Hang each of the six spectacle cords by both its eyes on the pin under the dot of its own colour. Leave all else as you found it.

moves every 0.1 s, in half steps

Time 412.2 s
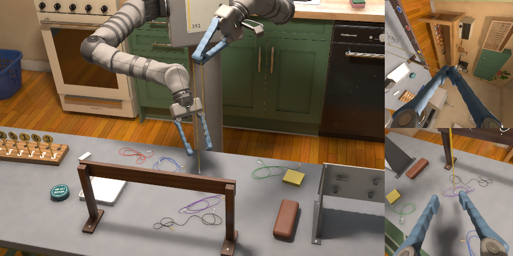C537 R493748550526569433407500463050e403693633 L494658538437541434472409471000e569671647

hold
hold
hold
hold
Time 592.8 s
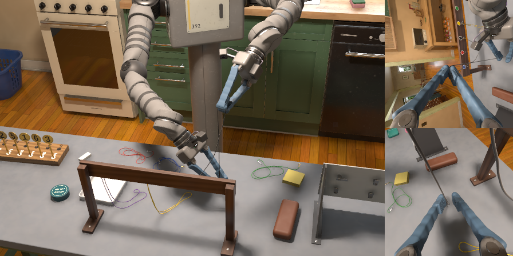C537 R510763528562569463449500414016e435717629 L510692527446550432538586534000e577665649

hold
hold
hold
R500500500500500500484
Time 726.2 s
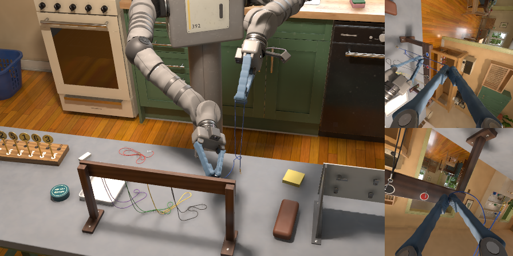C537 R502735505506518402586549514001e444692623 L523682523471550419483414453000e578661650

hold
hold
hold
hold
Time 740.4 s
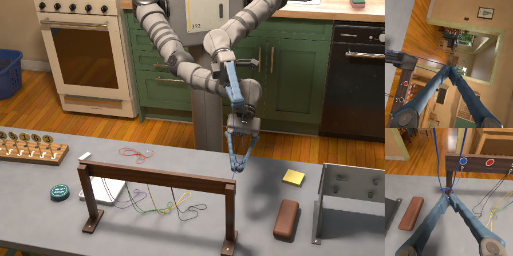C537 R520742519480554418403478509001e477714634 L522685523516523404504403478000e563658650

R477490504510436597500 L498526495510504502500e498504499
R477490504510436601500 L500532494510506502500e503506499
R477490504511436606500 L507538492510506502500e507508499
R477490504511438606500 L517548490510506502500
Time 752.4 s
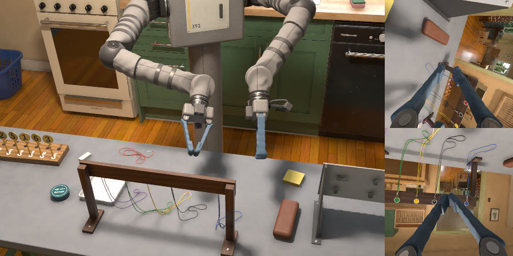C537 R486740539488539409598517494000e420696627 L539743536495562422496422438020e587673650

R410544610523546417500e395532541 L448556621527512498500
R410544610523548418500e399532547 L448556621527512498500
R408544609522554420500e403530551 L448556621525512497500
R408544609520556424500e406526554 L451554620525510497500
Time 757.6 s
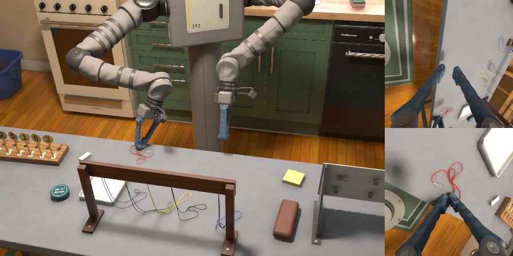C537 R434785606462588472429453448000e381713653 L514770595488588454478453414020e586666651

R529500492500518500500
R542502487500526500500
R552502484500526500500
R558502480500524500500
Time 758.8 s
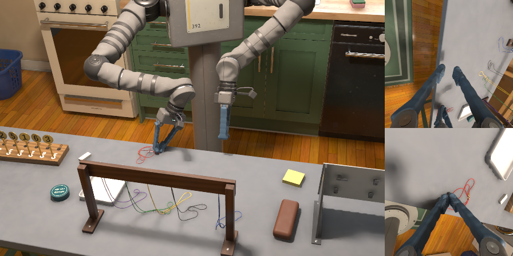C537 R451785599458588480421453461000e401715639 L514769595489588454478453414020e587666651

hold
hold
hold
R504500495500492500500
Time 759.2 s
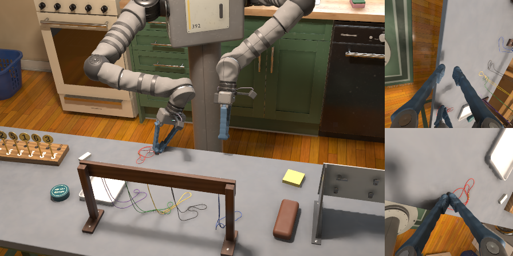C537 R451785599457588480421453461000e401714639 L514770595488588454478453414020e587666651

R508500490500482500500
R516500483498466499500
R522500479498450499500
R528502479498436499500
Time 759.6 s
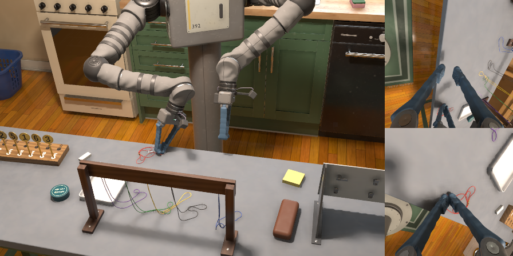C537 R453785597461588473427453450000e400716640 L514770595488588454478453414020e587666651

R531500482501428498500
R531502493501424498500
R531500504499424497500
R525500517498432499500
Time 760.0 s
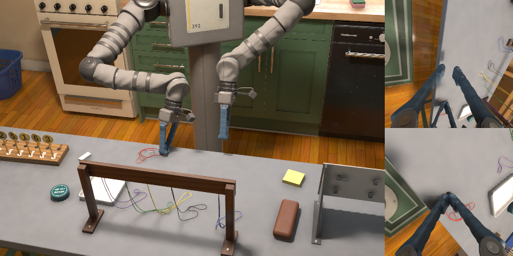C537 R458785596477588459457453423000e394719645 L514770595488588454478453414020e587666651

R523500529498442499500
R519500534500456500500
R514500534500470500500
R508500527
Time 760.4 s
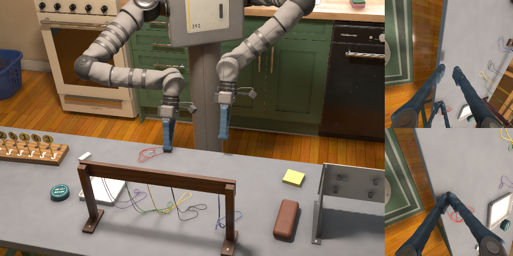C537 R461785600487588455476453415000e389719649 L514770595488588454478453414020e587666651

R505500519
hold
hold
hold
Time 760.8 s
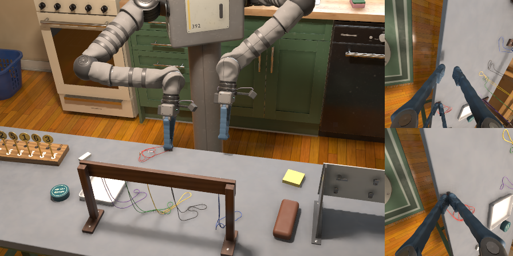C537 R462785602489588454478453415000e388720650 L514770595488588455478453414020e587666651

hold
hold
hold
R501498498 L481502505
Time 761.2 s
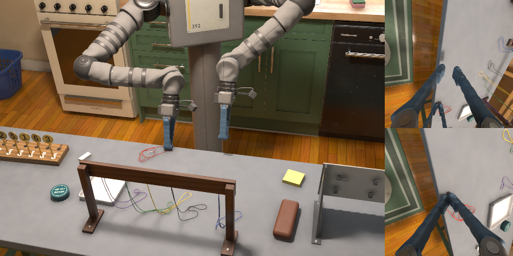C537 R462785603489588454478453415000e388720650 L514770595488588454478453414020e586666651

R499492497 L459506511
R492478499 L426512517
R480460501 L402516523
R465436507500504496500 L385518526
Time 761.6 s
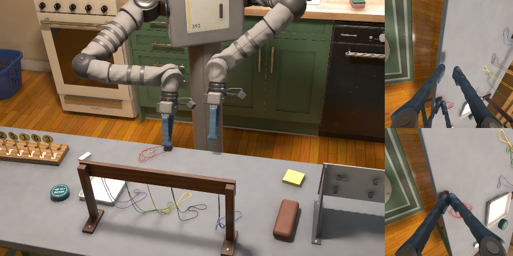C537 R460781602489588454478453415000e387718650 L503771597489588455478453414020e579667649

R453414515498508488500 L380518529
R447394519496518477500 L378518530
R446378517496528468500 L378518530
R448372516493536458500 L378518530e402546497
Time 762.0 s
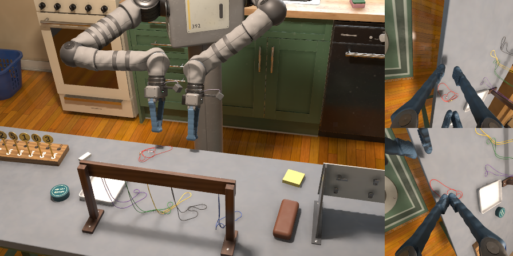C537 R452764605495588453463455419000e376708657 L483774602489588455478453414020e561671646

R452368511490538451500 L380520529e415568497
R462376497486538449500 L392524527e434588499
R472386478486532451540 L408530523e448596500
R492406445487526458540 L437532515e462580504
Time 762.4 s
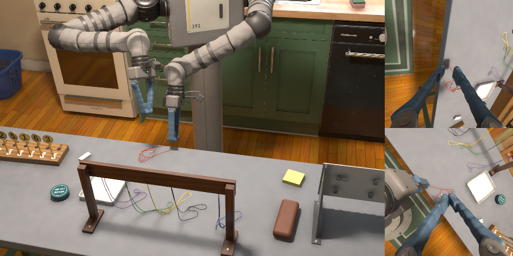C537 R446746605507585448439462430000e364697670 L467778606489589455478454414020e549684646

R509424415490518468540 L462530508e474556505
R526442390491512475540 L481530503e488542504
R534450376491508479540 L493532501e497542503
R539456369491508481534 L497532503e504544502
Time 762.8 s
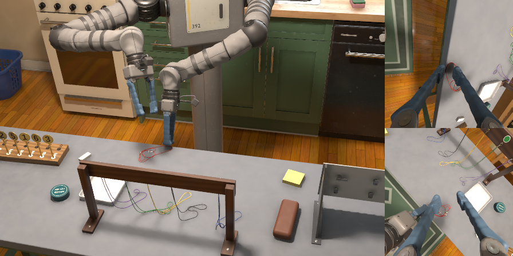C537 R449734587517580442427471439040e366696667 L462784607489588455478453414020e546692647

R539458367492506482500 L500526500e506540502
R540458365492506482500 L501520498e506530502
R538458364492506482500 L500514500500500500480
R538458366492506482500 L500508500
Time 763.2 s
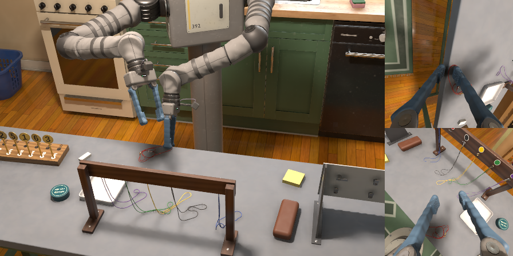C537 R456727565523576439422477442050e375699655 L462787607489588455478453414020e546698647

R539458367491506481500
R539458367491506481500
R540458365491506481500
R538458364491506479500
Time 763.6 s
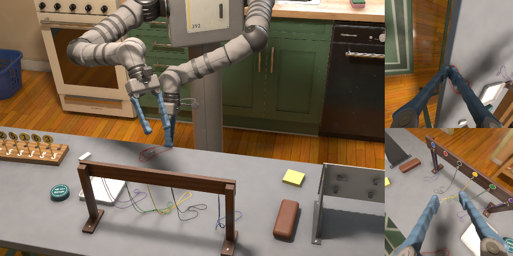C537 R461721546529571436418483445050e387701644 L462787607489588455478453414000e546698647

R540458365491506479500
R539460367491506479500
R539460367492504477500
R538460371494504478500
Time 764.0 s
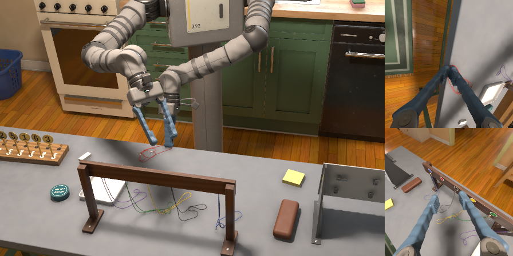C537 R468713522537564433415493447050e402700634 L462787607489588455478453414000e546698647

R535464378493504480500
R530470400493504484500
R521480427496504490500
R514490456
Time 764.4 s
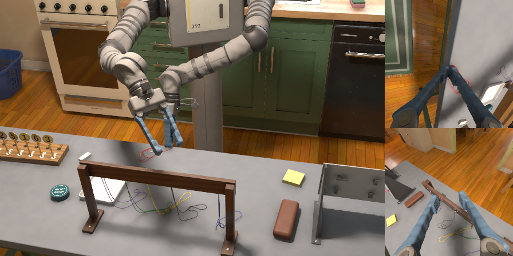C537 R473708506541559431414500449050e419695627 L462787607489588455478453414000e546698647

R507496479499502497500
hold
hold
hold
hold
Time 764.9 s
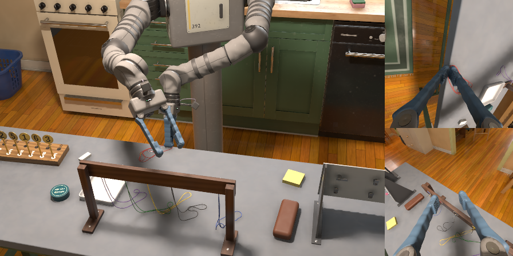C537 R474708505541559430414500449050e422694626 L462787607489588455478453414000e546698647

hold
hold
R499502497
hold
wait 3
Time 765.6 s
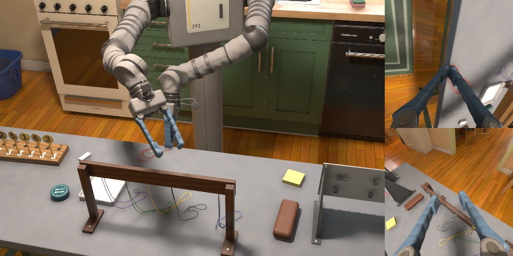C537 R473708505541559430414500449050e422694626 L462787607489588455478453414000e546698647

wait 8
L501498498
L501492498
L500478494
L502462484497502501500
L507448462495504502500
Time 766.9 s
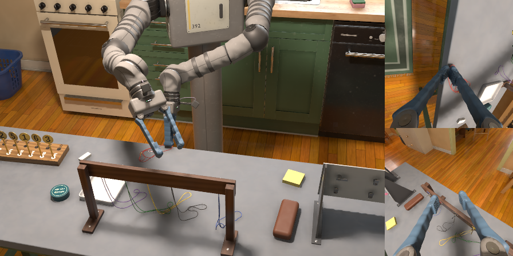C537 R474708504541559430414500449050e422694626 L462784606488588455478453414000e547696647

L511438435493506501500
L516430409492506503500
L515424396490508503500
L516418392490508504500
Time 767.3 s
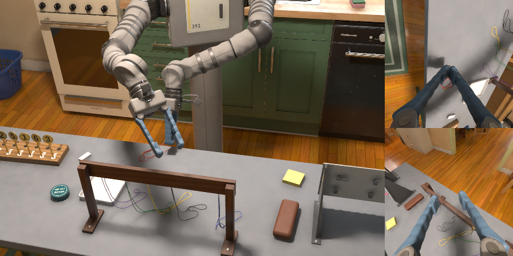C537 R474708505541559430414500449050e422694626 L464773594486586451476449417000e551692646

L513410399488508504500
L509394419488510504500
L507380440488510504500e524442499
L506368459487510505500e529432499
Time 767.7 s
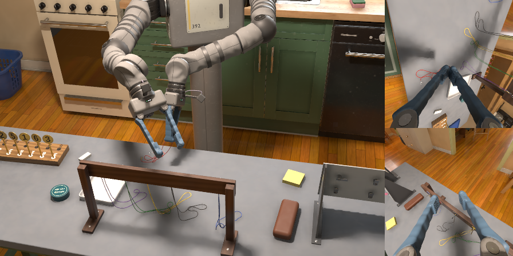C537 R473708504541559430414500449050e422694626 L466757580482583447472444422000e554686645

L504362469487510505500
L504360476487510505500
L506360474487510505500
L520372472487510505500
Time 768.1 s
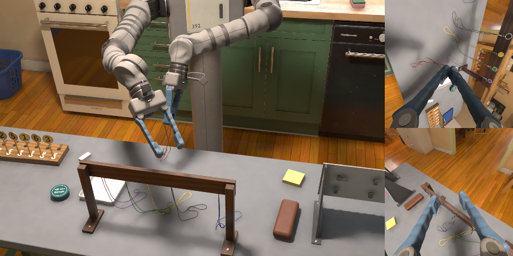C537 R474708504541559430414500449050e422694626 L467735575476578442470438428000e559675646

L540386467487510505500
L567408458489512506500
L590422450489512506500
L609436445489512506500
